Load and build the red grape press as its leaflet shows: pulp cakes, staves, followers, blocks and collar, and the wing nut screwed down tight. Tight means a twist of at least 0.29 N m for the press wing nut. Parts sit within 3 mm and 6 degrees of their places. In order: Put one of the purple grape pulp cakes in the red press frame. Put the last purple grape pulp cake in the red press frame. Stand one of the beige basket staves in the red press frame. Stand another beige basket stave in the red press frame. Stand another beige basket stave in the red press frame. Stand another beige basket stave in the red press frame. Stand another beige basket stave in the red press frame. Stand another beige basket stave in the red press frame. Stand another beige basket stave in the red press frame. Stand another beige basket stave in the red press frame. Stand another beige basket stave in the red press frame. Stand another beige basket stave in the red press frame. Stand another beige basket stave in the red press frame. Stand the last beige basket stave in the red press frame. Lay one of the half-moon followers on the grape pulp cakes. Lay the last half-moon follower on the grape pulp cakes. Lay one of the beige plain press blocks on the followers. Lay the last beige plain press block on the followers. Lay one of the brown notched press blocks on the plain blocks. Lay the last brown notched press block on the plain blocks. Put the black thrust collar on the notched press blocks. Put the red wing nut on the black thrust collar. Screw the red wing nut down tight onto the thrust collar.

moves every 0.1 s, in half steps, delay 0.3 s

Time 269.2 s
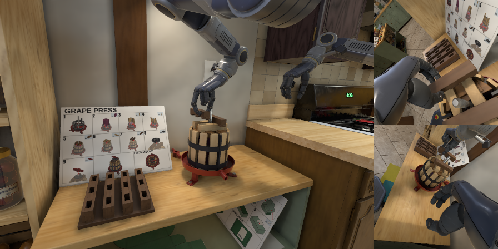C514 R611509435500600499401500487032t515523624i524570625m506570625r490540566l479539560e691482394 L519527416500600499592500538021t515470624i524435625m506435625r490457555l478458551e493447382

hold
hold
hold
L503502500503502500500
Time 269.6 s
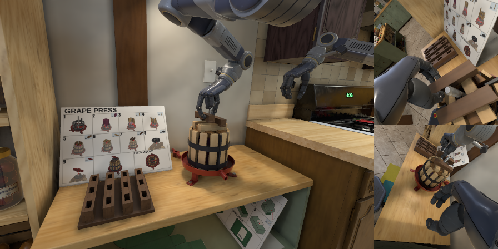C514 R611509435500600499401500487032t515523624i524570625m506570625r490540566l479539560e691482394 L522529417500600500592500538021t515470624i524435625m506435625r490457555l478458551e494448382

L504506499506502501500
L503508497
L500508497
L497510497
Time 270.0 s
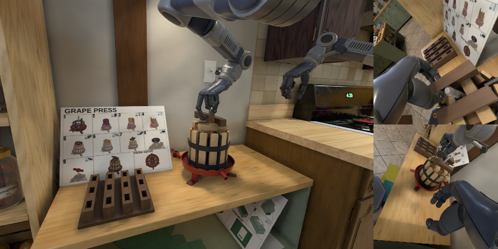C514 R611509435500600499401500487032t515523624i524570625m506570625r490540566l479539560e691482394 L522529418500600501593500537021t515470624i524435625m506435625r490457555l478458551e494448383

L497512497
L499512498
L499510498
hold
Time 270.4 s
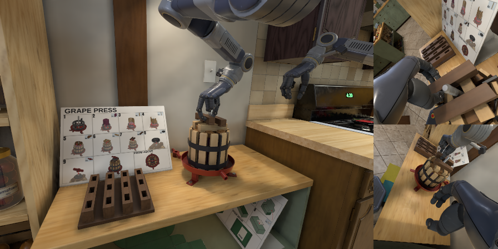C514 R611509435500600499401500487032t515523624i524570625m506570625r490540566l479539560e691482394 L522532418500600502593500537021t515470624i524435625m506435625r490457555l478458551e494449383

L499500496
hold
hold
R497476497 Lt501485496i499508498m500507498
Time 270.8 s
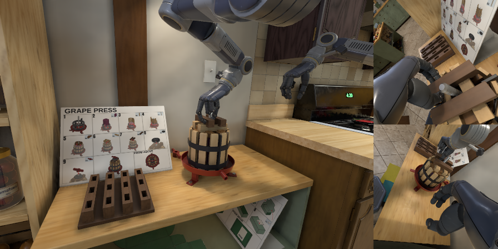C514 R611509435500600499401500487032t515523624i524570625m506570625r490540566l479539560e691482394 L522533418499600502593500537021t515471624i524435625m506435625r490457555l478458551e494450383

R497450497 Lt500495499i500503500m500503500
R497428497e500460518 Lt500501500i500499500m500499500
R499414496e498446523 Lt500502500i500498500m500498500
R500404497e497442521 Lt500503500i500496500m500497500
R499400498e492438522 Li500497500m500497500
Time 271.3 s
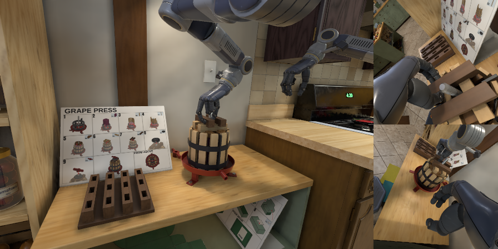C514 R611502435500600500401500487032t515523624i524570625m506570625r490540566l479539560e690477396 L522533418499600502593500537022t515471624i524434625m506434625r490457555l478458551e494450383

R497402497
R499414496 L499496498t500502500r500501502l500501501
R499444496 L499474498t500502500m500499500r500502506l501502505
R497474497 L499454496502502499500r500502505l500502504
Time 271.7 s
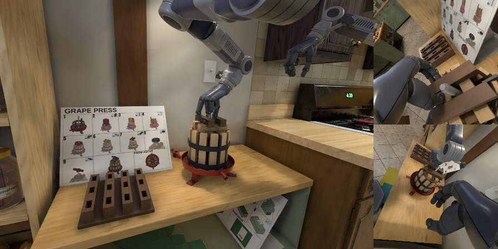C514 R611481436500600500401500487032t515523624i524570625m506570625r490540566l479539560e689464401 L522533417499600502593500537028t515474624i524431625m506431625r490457555l478458551e494450383

L501454492500514500500r500502507l501502506
L501462489500526500500i500499500e494466484
Re500496497 L499470486500534500500r500501505l501501504e492466481
L499476486500536500500r500500502e486472480
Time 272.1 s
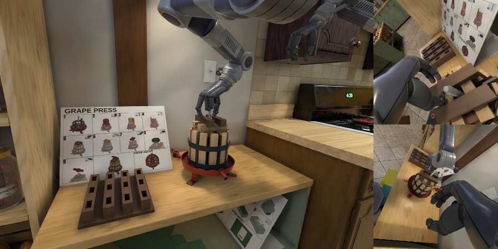C514 R611471435500600500401500487032t515523624i524570625m506570625r490540566l479539560e688460403 L522527417500600502594499535031t515476624i524430625m506430625r490459561l478460555e493446382

L499478486500538500500e485474481
L499480486500538500500e486476480
L499480486500536500500e485476479
R500498497 L501480486500536500500r500500501e481480477
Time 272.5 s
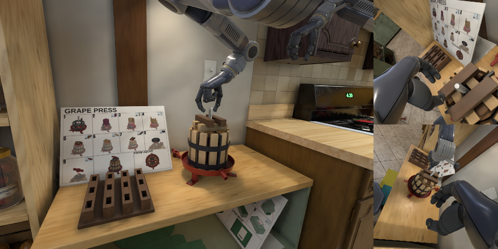C514 R611471435500600499401500487032t515523624i524570625m506570625r490540566l479539560e688459402 L523521415500600502599499511032t515476624i524430625m506430625r490460566l479461559e491439377

L501478486500538500500e471498477
L500478484500538500500e467506475
L499480486500536500500e468504474
L499480486500536500500e467508473
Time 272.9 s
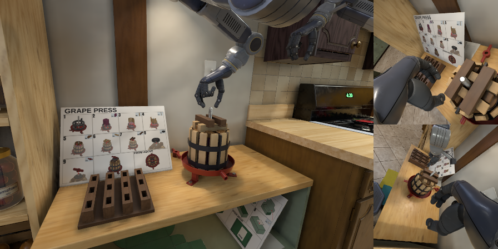C514 R611471435500600499401500487032t515523624i524570625m506570625r490540566l479539560e688459402 L523517413501600502598500482032t515476624i524430625m506430625r490460566l479461559e486435372

L499480486500536500500e463516471
L499480486500536500500e460524471
L500480484500536500500e462526469
L500480484500538500500e462530466
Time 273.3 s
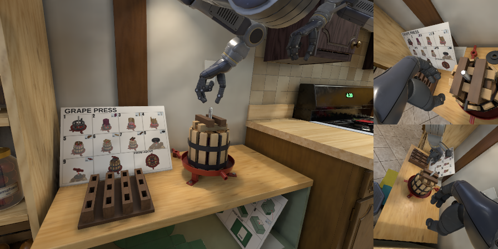C514 R611471435500600499401500487032t515523624i524570625m506570625r490540566l479539560e688459402 L523512410501600501589500455032t515476624i524430625m506430625r490460566l479461559e479437366

L500480487500538500500e464520462
L500480487500536500500e467522463
L500480484500536500500e464530460
L500480484500538500500e469524456
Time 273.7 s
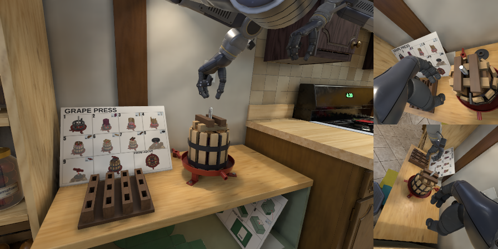C514 R611471435500600499401500487032t515523624i524570625m506570625r490540566l479539560e688459402 L523508407501600501573500432032t515476624i524430625m506430625r490460566l479461559e470442359

L501478486500538500500e470522455
L501480486500536500500e471536459
L500480484500536500500e473538458
L499480486500536500500e477526454
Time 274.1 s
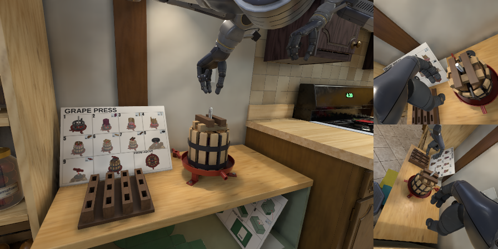C514 R611471435500600499401500487032t515523624i524570625m506570625r490540566l479539560e688459402 L523503405501600500551500414032t515476624i524430625m506430625r490460566l479461559e464447349

L500480484500538500500e481518451
L501480486500538500500
L501478486500536500500
L501480486500536500500
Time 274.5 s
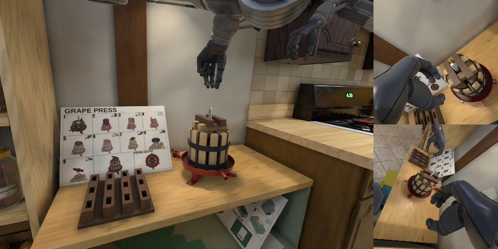C514 R611471435500600499401500487032t515523624i524570625m506570625r490540566l479539560e688459402 L523499402501600500526500403032t515476624i524430625m506430625r490460566l479461559e459453340

L500480487500538500500
L500480487500538500500
L499478486500536500500
L500480484500536500500
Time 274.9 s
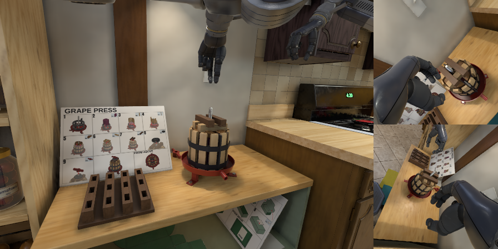C514 R611471435500600499401500487032t515523624i524570625m506570625r490540566l479539560e688459402 L524495399500600500498500400032t515476624i524430625m506430625r490460566l479461559e456458331

Re498498501 L501480486500538500500e497520484
L501480486500538500500e497516490
L501478486500538500500
L501480486500538500500
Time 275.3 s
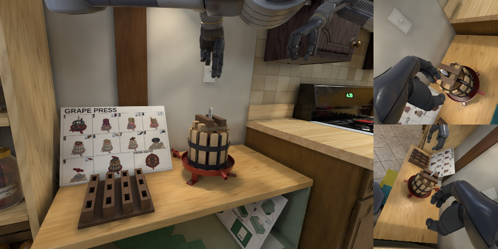C514 R611471435500600499401500487032t515523624i524570625m506570625r490540566l479539560e688459402 L524490397500600500470500405032t515476624i524430625m506430625r490460566l479461559e455463327

L501480486500536500500
L501480486500534500500
L501488492500522500500
hold
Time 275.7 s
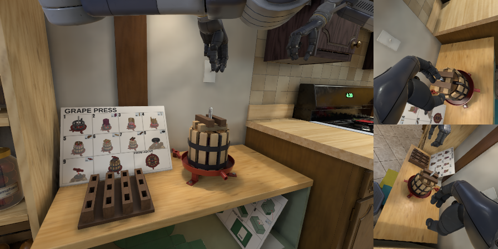C514 R611471435500600499401500487032t515523624i524570625m506570625r490540566l479539560e688459402 L524486394500600500444500417032t515476624i524430625m506430625r490460566l479461559e455467327

hold
hold
hold
hold
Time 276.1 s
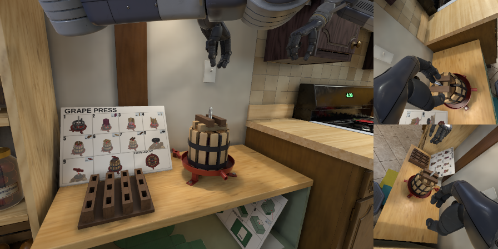C514 R611471435500600499401500487032t515523624i524570625m506570625r490540566l479539560e688459402 L524484393500600500434500425032t515476624i524430625m506430625r490460566l479461559e455468328

L500500497
hold
hold
L501492492500514500500
L503484487500528500500
L501484489500528500500e502500512
L501488492500522500500
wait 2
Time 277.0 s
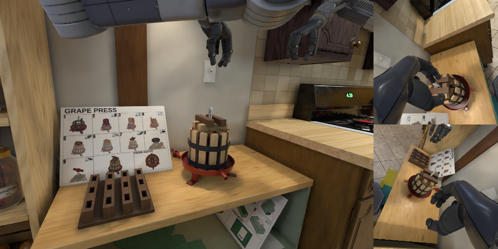C514 R611471435500600500401500487032t515523624i524570625m506570625r490540566l479539560e688459402 L524482392500600500425500434032t515476624i524430625m506430625r490460566l479461559e456469330

L499498496
hold
B500500501
B500500508
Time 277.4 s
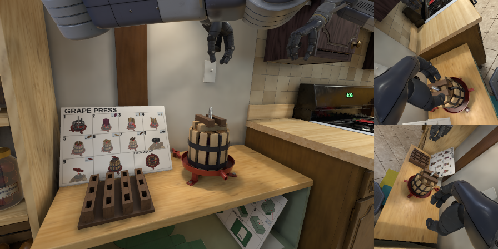C514 R611471435500600499401500487032t515523624i524570625m506570625r490540566l479539560e688459402 L524481391500600500421500439032t515476624i524430625m506430625r490460566l479461559e456469330

B500501520
L500500497 B499501535
B499500548
B499500559
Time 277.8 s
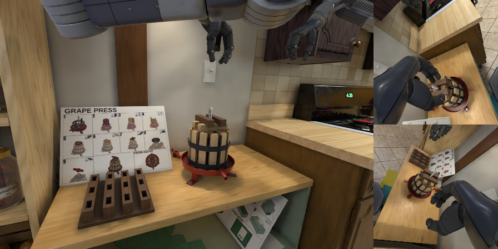C514 R608471436500600499401500484032t515523624i524570625m506570625r490540566l479539560e686459405 L522481390500600500422500437032t515476624i524430625m506430625r490460566l479461559e455469327

B499501566
B499501571
B499501572
B498501570
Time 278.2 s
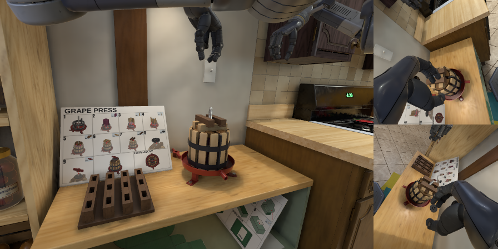C514 R588471438500600499405500468032t515523624i524570625m506570625r490540566l479539560e670459420 L511481377500600500434500425032t515476624i524430625m506430625r490460566l479461559e456469304

B498501566
B499501558
R503498497501500502500 B499500547
B499500534
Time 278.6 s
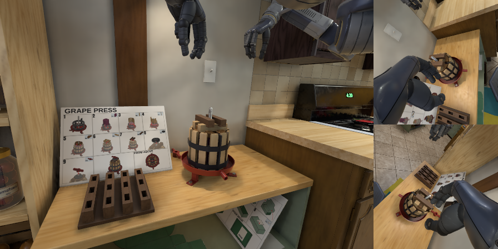C514 R563471434500600499414500448032t515523624i524570625m506570625r490540566l479539560e647459434 L501481359500600500452500412032t515476624i524430625m506430625r490460566l479461559e462469276

B500500520
hold
hold
hold
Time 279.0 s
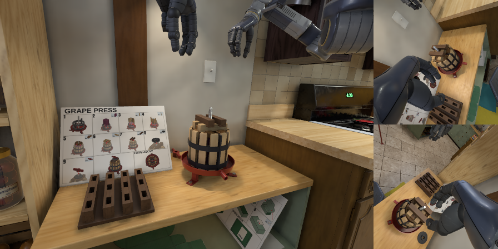C514 R550471431500600500420500439032t515523624i524570625m506570625r490540566l479539560e634459440 L497481349500600500462500408032t515476624i524430625m506430625r490460566l479461559e468469263

hold
hold
hold
R500506497e498506501 L500506497e500506503
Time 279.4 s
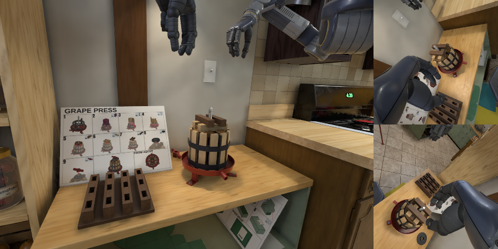C514 R550471431500600500420500439032t515523624i524570625m506570625r490540566l479539560e634459440 L497481350500600500462500408032t515476624i524430625m506430625r490460566l479461559e468469263

R502518499e498518501 L502518499e498520501
R502532499e498534501 L502532499e498534501
R502544499e498546501 L502544499e500544500
R500550497e498548501 L502550499e499548498
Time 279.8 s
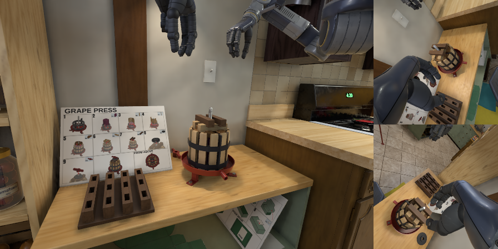C514 R550473431500600500420500439032t515523624i524570625m506570625r490540566l479539560e634461440 L497483349500600500462500408032t515476624i524430625m506430625r490460566l479461559e468471263

R500548497e500546500 L503548497e499548498
R503544497e498546501 L502546496e500548500
R503542497e498544501 L500542497e500546500
R502536499e498538501 L502536499e498538501
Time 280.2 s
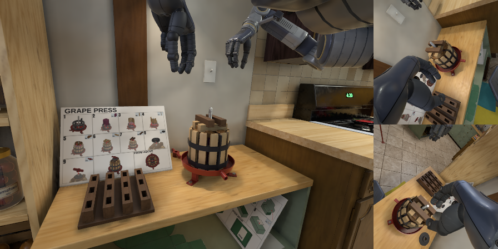C514 R550483431500600500421500439032t515523624i524570625m506570625r490540566l479539560e634471440 L497493350500600500462500408032t515476624i524430625m506430625r490460566l479461559e468481262

R502538499e498538501 L502538499e498538501
R500542497e498544501 L502542499e498542501
R500540497e497542503 L500540497e498542501
R502528499e496532501 L500528497e498534504
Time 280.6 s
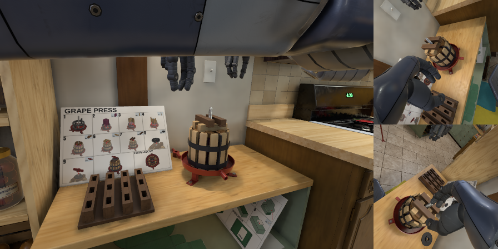C514 R550492431500600500420500439032t515523624i524570625m506570625r490540566l479539560e634480440 L497503350500600500462500408032t515476624i524430625m506430625r490460566l479461559e468490262

R503512497e496514501 L502512499
hold
hold
L502502496
